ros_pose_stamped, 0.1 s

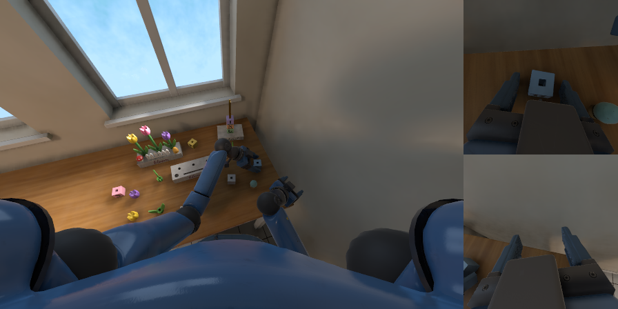R 363 -264 854, 51 -64 -57, -79 -62 0, 72. L 506 -127 803, 2 -74 -67, -100 -2 0, 72. Base. Head 0 56. Camera 101 0 1492, 56 0 -83, 0 -100 0
right_pose: {position: {x: 0.3630, y: -0.2638, z: 0.8539}, orientation: {x: 0.798, y: -0.387, z: 0.416, w: 0.202}}
right_gripper: {position: 0.0724}
left_pose: {position: {x: 0.5061, y: -0.1266, z: 0.8035}, orientation: {x: 0.654, y: -0.639, z: 0.289, w: 0.283}}
left_gripper: {position: 0.0724}
base: {forward: 0.0000, left: 0.0000, turn_left: 0.000}
head: {pan: 0.001, tilt: 0.981}

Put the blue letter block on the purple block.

left_pose: {position: {x: 0.5060, y: -0.1265, z: 0.8037}, orientation: {x: 0.654, y: -0.639, z: 0.289, w: 0.283}}
left_gripper: {position: 0.0341}
base: {forward: 0.0000, left: 0.0001, turn_left: 0.000}
